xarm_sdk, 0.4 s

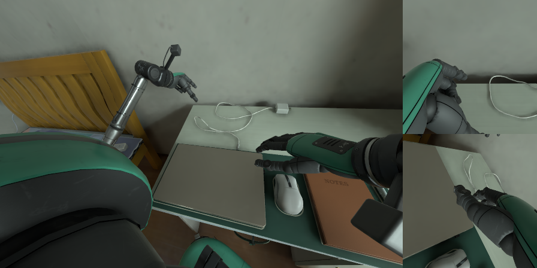R 370 28 917, 2 8 -100, 45 89 8, 24, tips 69 87 86, 31 122 114, 6 131 120, -20 123 116, -44 104 100. L 546 447 929, 39 -42 -82, -74 -67 -1, 71, tips 15 11 123, 15 -105 124, 6 -44 74, -10 -40 66, -22 -40 60. Base. Head 39 35. Camera 164 56 1213, 49 52 -71, 62 -77 -14
right.set_servo_cartesian([369.7, 28.0, 917.0, 175.5, -0.8, 153.4])
right.set_gripper_position(215)
right.move_thumb(68.6, 87.2, 86.4)
right.move_index(30.5, 122.1, 114.0)
right.move_middle(5.6, 130.9, 120.5)
right.move_ring(-20.2, 122.9, 115.6)
right.move_little(-44.3, 103.8, 99.5)
left.set_servo_cartesian([545.9, 446.9, 929.3, -179.5, -35.1, -48.2])
left.set_gripper_position(628)
left.move_thumb(14.8, 11.5, 123.2)
left.move_index(15.3, -105.0, 124.0)
left.move_middle(6.4, -44.0, 74.1)
left.move_ring(-9.8, -40.4, 65.8)
left.move_little(-21.6, -39.5, 59.7)
base.move(0.0, 0.0, 0.0)
head.move(39.2, 35.4)

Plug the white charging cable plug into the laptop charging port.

right.set_servo_cartesian([369.8, 28.1, 917.5, 175.5, -0.8, 153.4])
right.set_gripper_position(214)
right.move_thumb(68.7, 87.2, 86.3)
right.move_index(30.4, 121.9, 114.7)
right.move_middle(5.2, 130.6, 120.4)
right.move_ring(-20.3, 123.0, 115.5)
right.move_little(-44.8, 103.7, 100.0)
left.set_servo_cartesian([532.7, 432.9, 914.0, -174.6, -30.5, -67.2])
left.set_gripper_position(397)
left.move_thumb(15.0, -6.4, 119.8)
left.move_index(15.3, -85.7, 118.7)
left.move_middle(6.5, -44.0, 74.0)
left.move_little(-21.5, -39.5, 59.8)
base.move(-0.1, -0.1, 0.0)
